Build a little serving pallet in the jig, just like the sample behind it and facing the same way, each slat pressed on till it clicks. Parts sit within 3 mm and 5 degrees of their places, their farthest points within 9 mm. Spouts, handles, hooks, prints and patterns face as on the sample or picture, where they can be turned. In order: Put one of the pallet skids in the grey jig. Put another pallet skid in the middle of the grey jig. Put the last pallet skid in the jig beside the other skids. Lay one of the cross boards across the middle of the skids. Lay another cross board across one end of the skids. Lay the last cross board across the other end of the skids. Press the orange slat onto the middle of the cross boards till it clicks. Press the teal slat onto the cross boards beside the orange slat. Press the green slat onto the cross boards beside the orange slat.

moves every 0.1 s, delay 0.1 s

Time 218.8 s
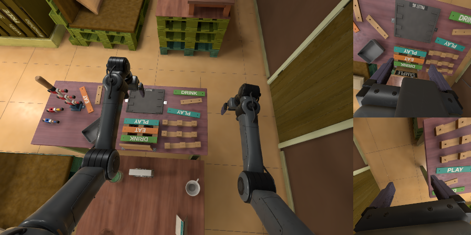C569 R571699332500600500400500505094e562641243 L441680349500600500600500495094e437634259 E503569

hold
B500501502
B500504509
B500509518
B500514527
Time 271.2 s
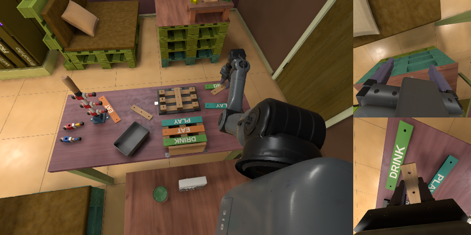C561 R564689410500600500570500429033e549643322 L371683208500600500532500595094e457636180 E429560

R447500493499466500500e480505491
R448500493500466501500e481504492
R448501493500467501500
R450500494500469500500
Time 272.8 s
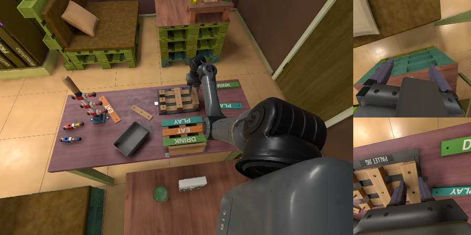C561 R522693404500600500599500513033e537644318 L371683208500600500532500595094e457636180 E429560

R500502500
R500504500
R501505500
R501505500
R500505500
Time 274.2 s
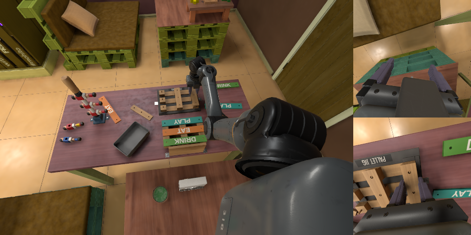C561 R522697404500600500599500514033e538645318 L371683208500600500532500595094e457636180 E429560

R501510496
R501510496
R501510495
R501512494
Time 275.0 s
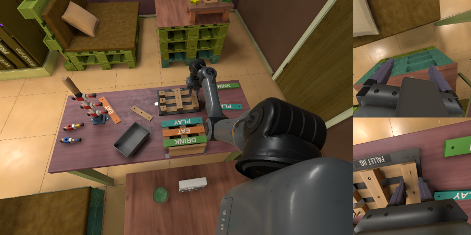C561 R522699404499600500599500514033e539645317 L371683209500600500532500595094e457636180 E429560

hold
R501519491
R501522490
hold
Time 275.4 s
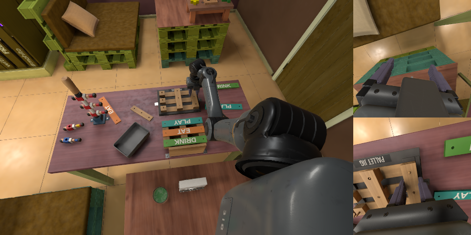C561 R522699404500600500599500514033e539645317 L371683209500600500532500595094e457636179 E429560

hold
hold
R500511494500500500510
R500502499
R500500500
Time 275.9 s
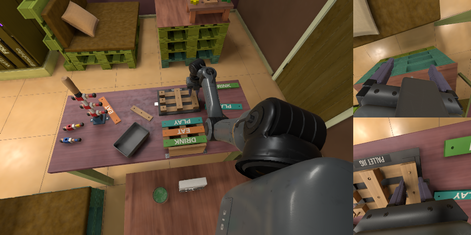C561 R522698404500600500599500514033e539645318 L371683208500600500532500595094e457636180 E429560

hold
hold
R500498501
R500494500
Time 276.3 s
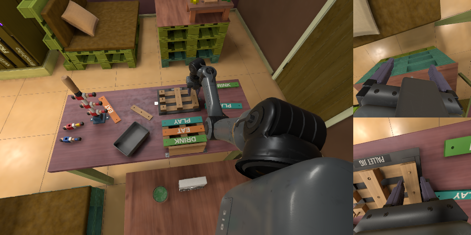C561 R522698404500600500599500514043e539645318 L371683208500600500532500595094e457636180 E429560

R500488500
R498480500500502500500
R495477498500504500509
R485484495500511500500
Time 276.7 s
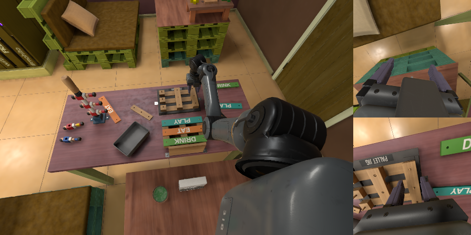C561 R521690404500600501599500511043e535644318 L371683208500600500532500595094e457636180 E429560

R474494492499520500500
R464499489499527500500
R458500486500532500500
R455500486500535500500
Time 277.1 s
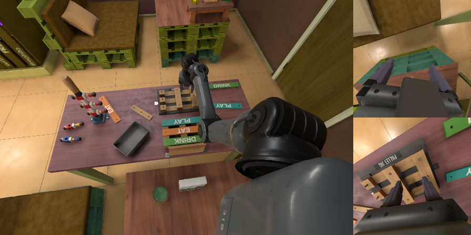C561 R507689399500600500596500472052e531645314 L371683208500600500532500595094e457636180 E429560

R455501486500535500500
R455501486500535500500
R455500486500535501500
R454500486500535501500
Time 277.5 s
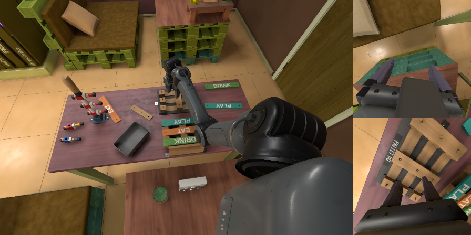C561 R487689393500600500568500427052e527645313 L371683208500600500532500595094e457636180 E429560

R454500486500535500500
R455500486500535500500
R455500486500536500500
R455500485500535500500
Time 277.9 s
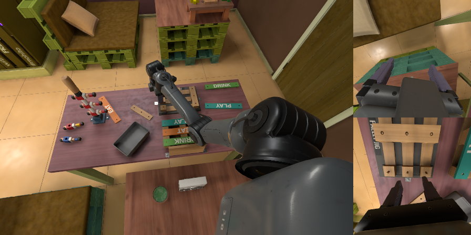C561 R466689386500600500520500402052e521642315 L371683208500600500532500595094e457636180 E429560

R455500486500535501500
R455500486500535501500
R456500486500534500500
R463502488500529500500
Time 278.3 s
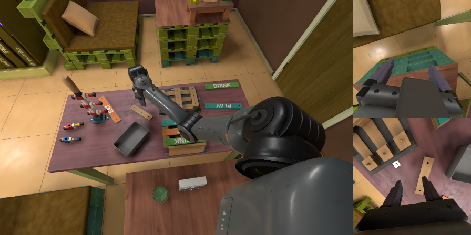C561 R446689380500600500467500406052e509637316 L371683208500600500532500595094e457636180 E429560

R471504491500523501500
R483508494500514501500
R492512497500506500500
R498514499
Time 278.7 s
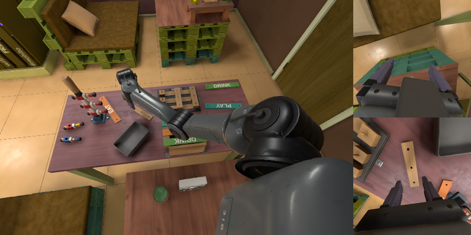C561 R438692377500600500446500416052e502633316 L371683208500600500532500595094e457636180 E429560

R500512500
R500509500
R500504501
hold
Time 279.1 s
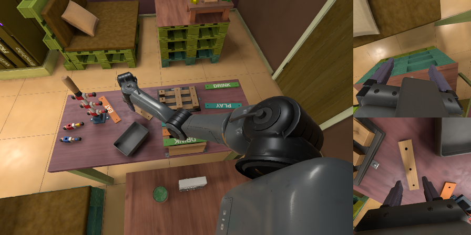C561 R438696377500600500446500416052e501632315 L371683208500600500532500595094e457636180 E429560

hold
hold
R501503500
R501506500
R500512499
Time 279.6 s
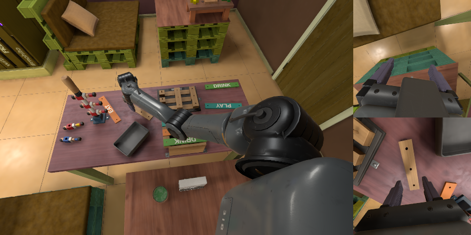C561 R438697377500600500446500416052e502632315 L371683208500600500532500595094e457636180 E429560

R500517500
R500520500e493495499
R499519500500500500462
R499513499
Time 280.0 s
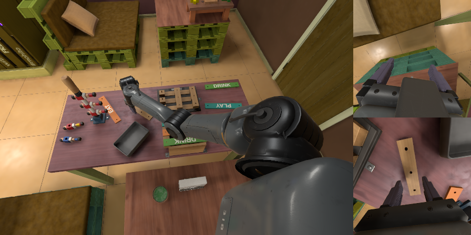C561 R438705377500600500446500416052e499630315 L371683208500600500532500595094e457636180 E429560

R500506500
hold
R500501500
hold
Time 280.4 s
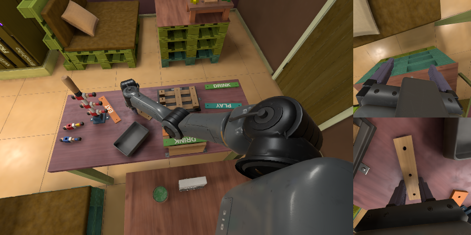C561 R438707377500600500446500416033e498630316 L371683208500600500532500595094e457636180 E429560

hold
R500496500
R500490500
R501477500
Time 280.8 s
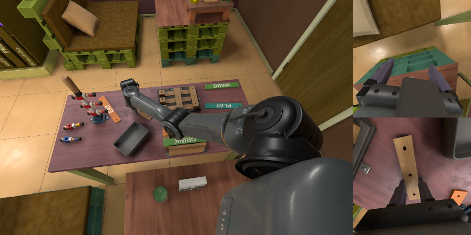C561 R438705377500600500446500416033e499631315 L371683208500600500532500595094e457636180 E429560

R502465501500501500500
R507464504500504500500
R513470508500509500500
R526482516500518500500
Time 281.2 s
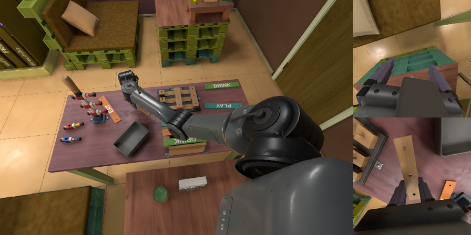C561 R441691379500600501440500420033e504633316 L371683208500600500532500595094e457636180 E429560

R537493522499526500500
R545499526499530500500
R547500527500532499500
R546500526500531499500
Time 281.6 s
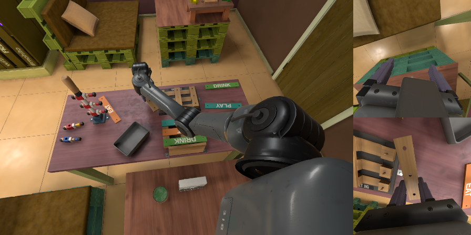C561 R459689390500600500411500454033e512635321 L371683208500600500532500595094e457636180 E429560

R541500524500528500500
R530500518500521500500
R519500511500513499500
R508503505500506499500
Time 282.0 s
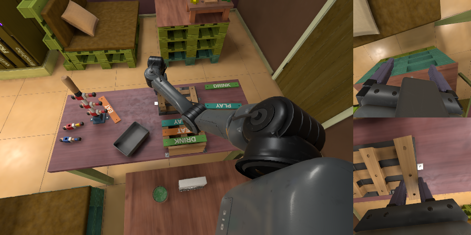C561 R473689398500600500401500485033e517635325 L371683208500600500532500595094e457636180 E429560

R502505501
R500507500
R500509500
R499507500
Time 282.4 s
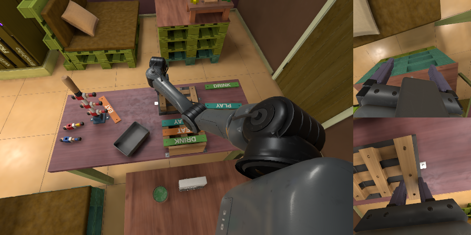C561 R474692398500600500401500486033e516635324 L371683208500600500532500595094e457636180 E429560

R499504500
R500502500
hold
hold
